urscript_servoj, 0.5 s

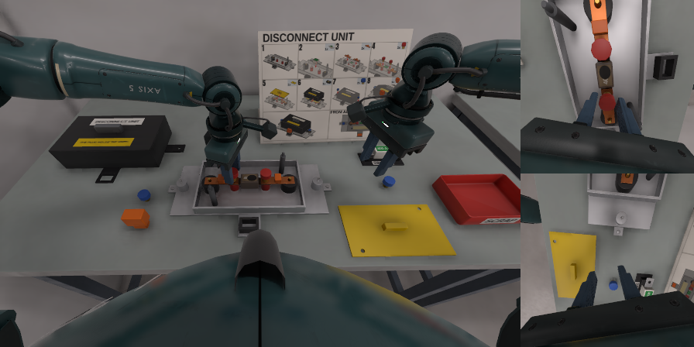R joints 111 54 -114 112 -81 80 125, 425 -243 115, 0 0 -100, 95 33 0, 38. L joints 100 23 -110 99 -83 73 145, 443 66 62, 0 0 -100, -95 30 0, 34. Torso joints 401. Base. Head 0 50. Camera 106 0 459, 64 0 -77, 0 -100 0
servoj([1.9417, 0.9463, -1.9885, 1.9473, -1.4083, 1.3939, 2.1803]) # right
rq_move(167) # right
servoj([1.7539, 0.4052, -1.9267, 1.7263, -1.4470, 1.2698, 2.5353]) # left
rq_move(176) # left
set_torso([0.401])
set_base([0.000, 0.000, 0.0000])
set_head([-0.0009, 0.8727])

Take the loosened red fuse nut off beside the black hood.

servoj([1.7402, 0.4110, -1.9096, 1.7276, -1.4593, 1.2821, 2.2115]) # left
rq_move(172) # left
set_base([0.000, 0.000, 0.0001])
